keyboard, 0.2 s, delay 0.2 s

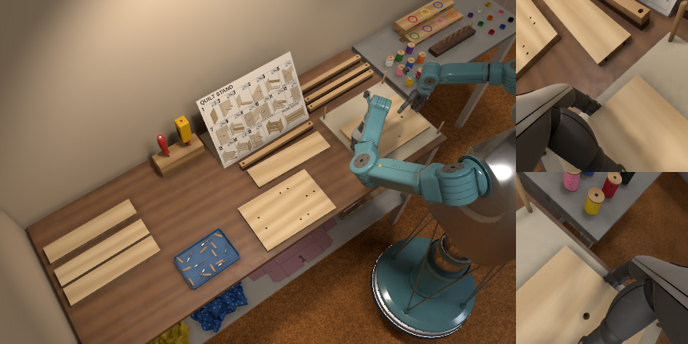R 572 1517 1180, -47 84 -28, 68 55 49, 96, tips 15 -12 123, 21 106 124, 4 106 125. L 391 1518 1056, 40 86 33, 72 -52 47, 96, tips 16 12 123, 21 -107 124, 4 -106 125. Base. Camera 2397, -2 86 51, 100 2 0

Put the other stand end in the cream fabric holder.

R> d7 w5 x8 index 0 1 0 L> a6 s4 x10 index 0 -1 0
